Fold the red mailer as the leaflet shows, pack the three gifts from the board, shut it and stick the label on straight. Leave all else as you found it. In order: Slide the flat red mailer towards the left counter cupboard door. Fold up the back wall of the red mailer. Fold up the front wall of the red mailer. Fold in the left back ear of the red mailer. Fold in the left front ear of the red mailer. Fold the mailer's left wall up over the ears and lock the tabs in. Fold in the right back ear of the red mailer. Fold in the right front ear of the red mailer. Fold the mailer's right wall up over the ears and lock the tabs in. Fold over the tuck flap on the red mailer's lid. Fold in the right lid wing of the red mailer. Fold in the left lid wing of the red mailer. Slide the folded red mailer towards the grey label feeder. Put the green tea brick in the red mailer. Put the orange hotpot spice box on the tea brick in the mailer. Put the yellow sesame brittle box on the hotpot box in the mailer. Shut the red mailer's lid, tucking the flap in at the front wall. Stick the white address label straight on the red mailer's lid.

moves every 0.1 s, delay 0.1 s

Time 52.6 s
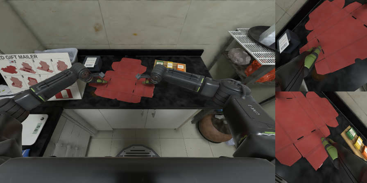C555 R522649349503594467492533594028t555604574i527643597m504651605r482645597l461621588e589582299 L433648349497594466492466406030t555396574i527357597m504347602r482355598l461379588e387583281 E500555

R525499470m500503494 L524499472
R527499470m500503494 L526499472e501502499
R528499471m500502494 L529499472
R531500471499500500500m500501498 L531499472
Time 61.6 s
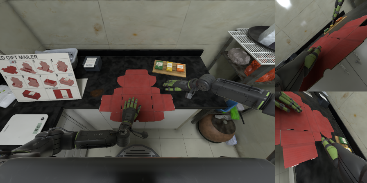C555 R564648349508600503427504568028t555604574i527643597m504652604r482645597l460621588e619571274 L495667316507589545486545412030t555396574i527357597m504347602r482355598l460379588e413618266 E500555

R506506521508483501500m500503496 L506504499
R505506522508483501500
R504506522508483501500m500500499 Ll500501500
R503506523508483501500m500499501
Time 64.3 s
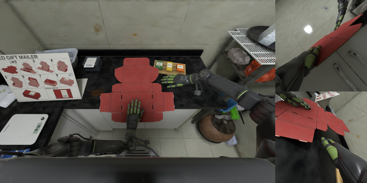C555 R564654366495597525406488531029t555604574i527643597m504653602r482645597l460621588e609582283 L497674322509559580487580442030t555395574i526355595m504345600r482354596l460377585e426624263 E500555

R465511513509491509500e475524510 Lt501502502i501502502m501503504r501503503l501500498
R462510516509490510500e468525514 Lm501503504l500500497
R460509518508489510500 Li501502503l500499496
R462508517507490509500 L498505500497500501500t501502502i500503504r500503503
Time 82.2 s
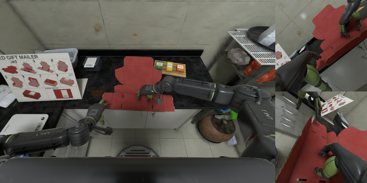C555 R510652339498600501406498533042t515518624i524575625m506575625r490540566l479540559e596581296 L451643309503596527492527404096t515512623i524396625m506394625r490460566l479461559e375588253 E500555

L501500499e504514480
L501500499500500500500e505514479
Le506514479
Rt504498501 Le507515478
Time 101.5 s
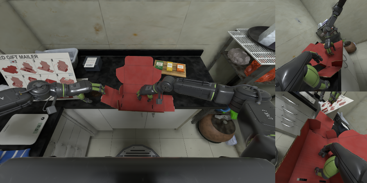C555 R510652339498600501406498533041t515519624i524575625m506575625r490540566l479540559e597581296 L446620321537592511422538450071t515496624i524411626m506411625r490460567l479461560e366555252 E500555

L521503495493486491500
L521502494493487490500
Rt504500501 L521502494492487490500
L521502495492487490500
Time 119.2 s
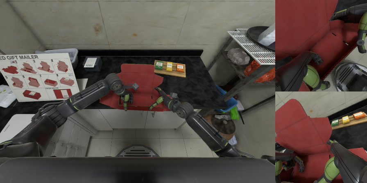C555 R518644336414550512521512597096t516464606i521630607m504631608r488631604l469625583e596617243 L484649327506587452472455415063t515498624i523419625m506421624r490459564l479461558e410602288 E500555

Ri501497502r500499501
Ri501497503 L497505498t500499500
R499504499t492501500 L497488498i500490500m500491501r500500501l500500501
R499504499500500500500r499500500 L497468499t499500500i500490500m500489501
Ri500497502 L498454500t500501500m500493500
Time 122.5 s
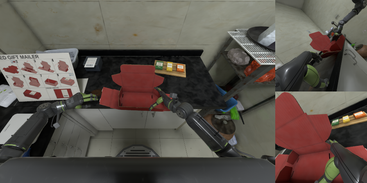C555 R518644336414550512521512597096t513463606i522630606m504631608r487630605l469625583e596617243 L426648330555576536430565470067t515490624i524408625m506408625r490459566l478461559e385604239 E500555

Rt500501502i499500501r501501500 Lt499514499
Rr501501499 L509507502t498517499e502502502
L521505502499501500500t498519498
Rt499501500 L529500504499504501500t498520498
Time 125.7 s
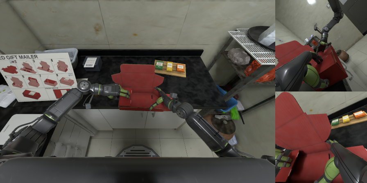C555 R518644336414550512521513597096t515464606i521630607m504631608r488631604l469625583e596617242 L475641334543589515410543503063t515492625i524414625m506415625r490459566l478461559e394604269 E500555

L502504499500500513500m500503500r500500497l501500498
L502504499500500513500i500502500l500500497
L501504499501500512500r500500497
L500503499501500511500
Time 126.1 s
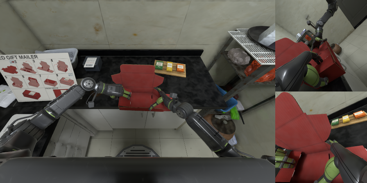C555 R518644336414550512521513597096t515464606i521630607m504631608r488631605l469625583e596617242 L475643334526595516403525503054t515486625i523416625m506417625r490459563l479461557e394601273 E500555

Rr499500500 L500503499500500511500
L500504499500500511500
L500503500500500508500
Lt500495499i500505499m500506499
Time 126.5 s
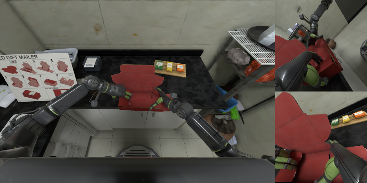C555 R518644336414550512521513597096t515464606i521630607m504631608r487631605l469625583e596617242 L475645334511598517401510504054t515485625i524416625m506417625r490459562l478461556e395599277 E500555

Rt496503502r500500499
Lt500495499i500505500
Li500504501m500504500
Rr501500500 L499500499500500501500t500497500i500505500m500505500
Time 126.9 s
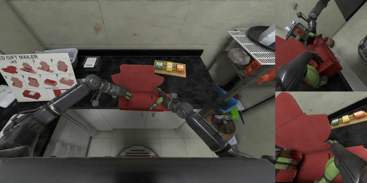C555 R518644335414550512521513597096t515464606i521630607m504631608r487631604l469625583e596617242 L475645335509598517400509504045t516481624i524420625m506420625r490459562l478461556e395599277 E500555

L499502499500500505500t500496500m500505500r500500501
L500503499501500509500t500496500i500505500m500505500
L500504499501500511500t500496500
Ri499500499 L500505499500500512500t500496500i500504500m500504500l501500501
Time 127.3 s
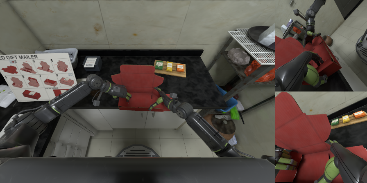C555 R518644335414550512521513597096t515464606i521630607m504631608r488631604l469625583e596617242 L474646335501598517400500504038t515478624i524424625m506425625r490459562l478461556e397599279 E500555

Rr500500501 L500505499500500513500t500495499i500504499
L501504499501500515500t500495499i500504499m500504499
Ri501500500 L501503499501500516500i500503500m500503500
L501502499500500516500t500495499i500503500m500503499
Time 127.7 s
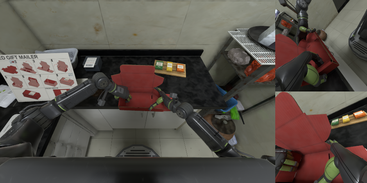C555 R518644335414550512521513597096t515464606i520630606m504631608r488631605l469625583e596617242 L474648334481596518402480503031t515474623i524428625m506429624r490459563l479461557e402598285 E500555

Rr500499500 L500501499500500512500t501494499i500503500m500503500
Rt495503502 L499500499501500507500t501493499i500504500m500503500l500500499
L498500499501500505500t501492499i499504500m500504500r500500499
L497500499500500504500t501491498i499505499m500505499
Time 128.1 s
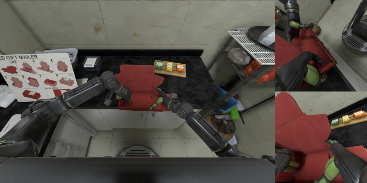C555 R517644335414550512521513597096t515464606i521629606m504631608r488630605l469625583e595617242 L473648334466592519406465503027t515472623i524430625m506430625r490459563l479461556e405597289 E500555

L496500500500500500500t501490498i499506499m500506499
L495499500500500496500t501489497m500507498l500499499
L494498500500500494500t500488497i500507498r499499499
L495497500500500493500t500488497i499509498m500509498
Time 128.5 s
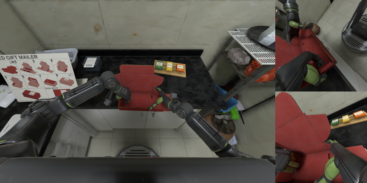C555 R517644335414550512521513597096t515464606i521629606m504631608r488630605l469625583e595618242 L472648334469593519405468504024t516470623i523431625m506431625r490459562l479460556e403597287 E500555

L496497500499500491500t500488497i499510498m500510498
Rr500501500 L496497500499500488500t501487496i499510498m500510497r500500499
L496497500500500486500t501485495i499510497m500511496
L497497500500500485500t501484495i499511497m500511496l500500499
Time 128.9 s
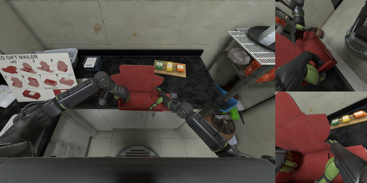C555 R517644335414550512521513597096t515464606i521629606m504631608r488631604l469625583e595618242 L471648334483597517402482504018t516467623i523434625m506434625r490459561l478460555e398597282 E500555

L497496500500499485500t501483494r500500499
Rt496502501 L497496500500499486500t501481494i499510498
Rr499499500 L498497500500500491500t501480493m499510497
Lt502478492i499511497m499510496r500500499l501500499
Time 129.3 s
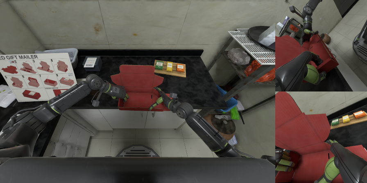C555 R518644335414550512521513597096t515464606i521629606m504631608r488631604l469625583e596618242 L471647334503599517400502504015t516466623i523437625m507437624r490459560l478460554e395598277 E500555

Lt502477491i499513496m499512495
Lt502476491i498513496m499513495
Ri499500501 Lt502475490i498513496m499513495
Rr501500500 Lt502473489i498513496m499513495
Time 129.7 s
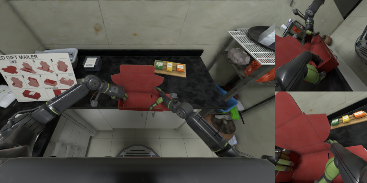C555 R518644335414550512521513597096t515464606i521630606m504631608r487631604l469625583e596618242 L471647334504598517400503504012t516466623i523438625m506439624r490458559l479460553e394598277 E500555

L500498499t503472488i498513495m500513494r500499499
hold
Lt503471486i498513495l500499499
L500498499
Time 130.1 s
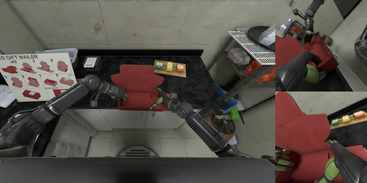C555 R518644336414550512521513597096t515464606i521630607m504631608r488631604l469625583e596618242 L471647334504598517400503504009t516465623i523441624m507441624r490457558l479460553e394598277 E500555

Lt503469485m498512494
Rt496502502 Li498513495r500501499
Lt503468484m499513493l500500499
Ri501500500 Lt503467483
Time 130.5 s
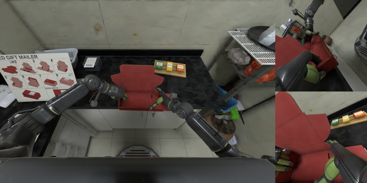C555 R518644335414550512521513597096t515464606i521630607m504631608r488631604l469625583e596617242 L471646334503598517400503504007t516464623i523442624m505442624r490457558l478459552e394598277 E500555

R500499500499499500500 Lt503471486i498510496m500510495r500500499
R500495503494498501500 Lt502478490i499506497m499506497
R505492506492497502500t497501500 L501500500499499498500t501482492i499504498m499504498r500500499
R514492506495496502500i500499501 L500504501499499495500t500485494i500503499m500502499
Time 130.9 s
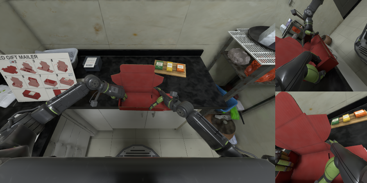C555 R518643336413550507519519596096t512465608i522630607m504631608r488631604l469625583e598615246 L471646334504598517400503504004t516462623i523443623m506443623r490456557l478459552e394598277 E500555

R522495503498496501500t502499499 L499508500500500494500t500488496i500503499
R525498500501497500500t503498499 L498510499t500490496i500502499
R526500497502497499500i500500499 L499510499t500489496i499505499m499505498
R526502497502496499500t502499499 Lt499489497
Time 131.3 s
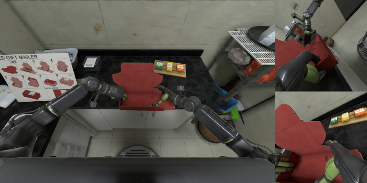C555 R527642337413549501514522597096t514464607i522629608m504631608r488631604l469625583e608607248 L471648335510598518401509504005t516462622i524442624m507442624r490456556l478459551e394600275 E500555

R521502499502497500500 Lt499490498i499504500m499504499
R511501500
R502500500 L498509498i500503499m500503499
Lt500489496
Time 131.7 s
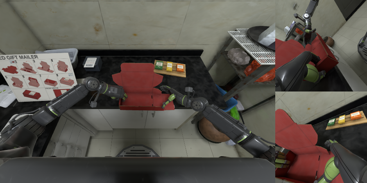C555 R534642337413549500510519598096t515464606i522630607m504631608r488631604l469625583e612602248 L471648336510598518401509504005t516463624i523443625m506443624r490456556l478459551e394600275 E500555

hold
Lt499491496i499502499
L498510498t499492497m500502499
L498511498i500501500m500501500
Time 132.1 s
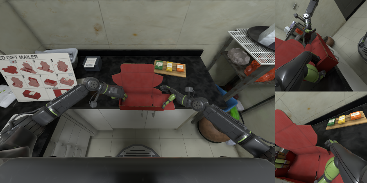C555 R534642337413549500510519598096t515464606i522630607m504631608r488631604l469625583e612603248 L471648336510598518401509504006t516463623i523443624m506443624r490456556l478459551e394600275 E500555

Lt501492497i500502499m500503499
L498511498t500492498
Lm500502499
Lt500493498
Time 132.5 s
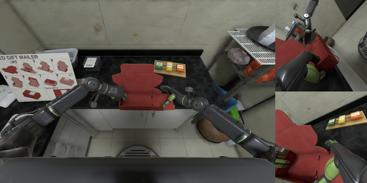C555 R534642337413549500510519598096t515464606i522630607m504631608r488631604l469625583e612603249 L471649336510598519401509504006t516464623i523443624m506443624r490456556l478459551e394600275 E500555

Lt500493498i500501500
Lt500494498
Lt500495499m500501500
hold
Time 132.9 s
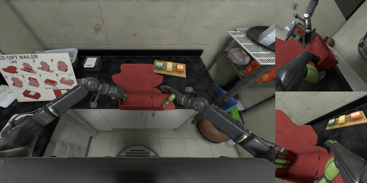C555 R534642337413549500510519598096t515464606i522630607m504631608r488631604l469625583e612603249 L471649336510598519401509504006t516464623i524443624m506443624r490456555l478459551e394600275 E500555

Lt500495499i499500500r500501501
Lt500495499
hold
Lt500494498i500501500r500501502l501500501
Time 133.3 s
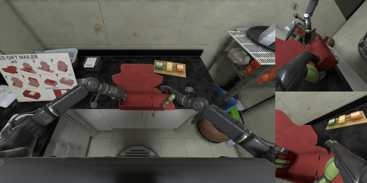C555 R534642337413549500510519598096t515464606i522630607m504631608r488631604l469625583e612603249 L471649336510598519401509504007t516464624i523442624m506443624r490456555l478459551e394600275 E500555

L497511498t502482493i499507498m500507497r500502503l501501502
L496511498t504469485i498514494m499513493
L496510498497500502500t503471487i498512495m499512494r500501501l500499500
L496511498t502479491i499508497m499508496l500499499
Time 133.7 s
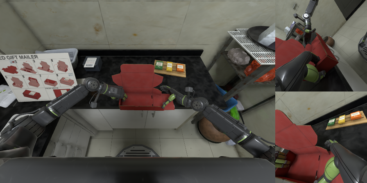C555 R534642337413549500510519598096t515464606i522630607m504631608r488631604l469625583e612603249 L471649336510598519401509504004t516462623i523444624m506444624r490457556l478459553e394600275 E500555

L496511498t501492497i500504499m500504498
L495511498498499502500t500501500i500499500m501499500r500500501l500501501
Lt500501500
L495510498i500501500m500501500
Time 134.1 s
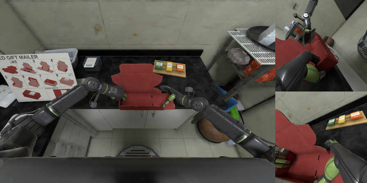C555 R534642337413549500510519598096t515464606i522630607m504631608r488631604l469625583e612603249 L471649336509598519400508504007t516464623i523442625m506442624r490457555l478459552e394600275 E500555

L496502498t500501500i500499500m500499500l501500500
L497492498t500503500i500497500m500497500
L498486498498500502500t500504500i500496499m500496499
L500484498500500504500i500498500m500498500
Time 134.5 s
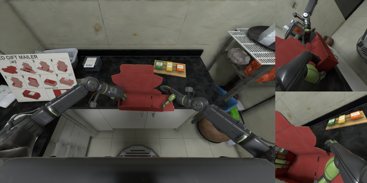C555 R534642337413549499510520597096t515464606i522630607m504631608r488631604l469625583e612602248 L470647335507598517400507503012t515466624i523440625m506440624r490457556l478459553e393598275 E500555

L501487498500500505500t500505501i500496501m500495501r500502503l501501502
L500488499500500505500t500505501i500495501m500495501r500501503l501502503
L500484499t500507501i501493501m500493501r500502507l500501505
L501479499t500504500i501497500m500497500
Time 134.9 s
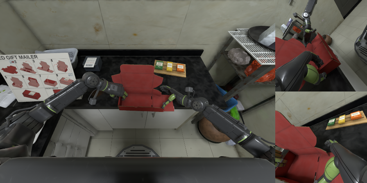C555 R534642337413549499510520598096t515464606i522630607m504631608r488631604l469625583e612602248 L470641335501598517400500503023t515472624i523434625m506434625r490458559l479461555e393596278 E500555

L500476498t500506500i500495500m500495500r500501505l500500503
L500476498i500496500m500496500
L500483499l501500501
Lr500500501
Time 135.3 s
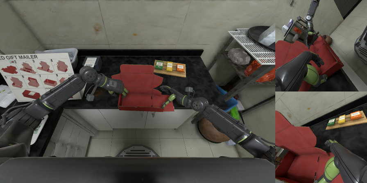C555 R534642337413549499510520598096t515464606i522630607m504631608r488631604l469625583e612602248 L471632335501598517400500503035t515478624i524429625m506428625r490460565l478461559e392593280 E500555

hold
hold
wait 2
L499500499
hold
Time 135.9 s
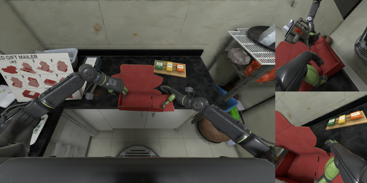C555 R534642337413549499510520598096t515464606i522630607m504631608r488631604l469625583e612602248 L470631335501599517400500503036t515479624i524428626m506428625r490460566l479461559e392593280 E500555

hold
hold
L513503492502495499500t500503500i500497500m500497500
L526506486504491498500
L533507483505489496500
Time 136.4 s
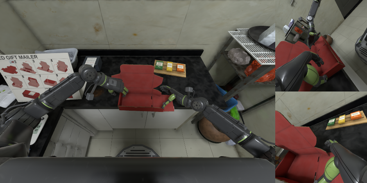C555 R534642337413549499510520598096t515464606i522630607m504631608r488631604l469625583e612602248 L474632333501598519400501499039t515480624i524426626m506426625r490460566l479461559e394595279 E500555

L531508485505489496500
L521519495503493498500
L510530507
L503538510
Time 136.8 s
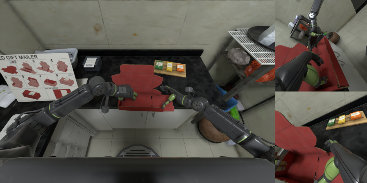C555 R534642337413549499510520598096t515464606i522630607m504631608r488631604l469625583e612602248 L485639330502597524401505486042t515481624i524425626m506425625r490460566l479461559e399602277 E500555

L501536507
L500527503
L500515500501500499500
L498512499
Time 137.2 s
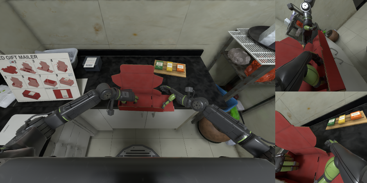C555 R534642337413549499510520598096t515464606i522630607m504631608r488631604l469625583e612602248 L486651333502597525401506487043t515483624i524425626m506425625r490460566l479461559e401606275 E500555

L498515500
L498516500
Lt502498501
Lt502497501
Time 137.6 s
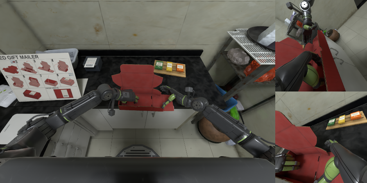C555 R534642337413549500510519598096t515464606i522630607m504631608r488631604l469625583e612603249 L486652333502597526401506486043t513483624i523425625m506425625r490460566l479461559e402606277 E500555

hold
L497515501t503496501
L497513501
L497511501
Lt504496500
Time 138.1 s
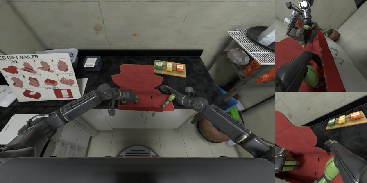C555 R534642337413549500510519598096t515464606i522630607m504631608r488631604l469625583e612603249 L486652333501597526401505486043t514483624i524425625m506425625r490460566l479461559e402606277 E500555

hold
Lt503496500
hold
Rl501498503 Lt503495501
Rt500502503i500497504m500498502r500499501
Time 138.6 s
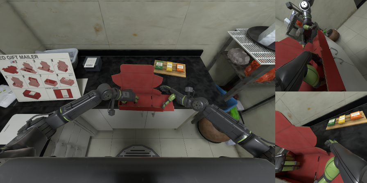C555 R534642337413549500510519598096t515464606i522630607m504631608r488631604l469624584e612603249 L486652333501597525401505486043t515482624i524425625m506425625r490460566l479461559e402606277 E500555

Rt500508508i501491509m501493506r499482507l500495506
Rt501515513i502485513m502486512r500435504l503461520
Rt500520513i502478514m502485512r501419477l507426504
Rt501516508i501486508m501483510r503438453l508426471 Lt504495500
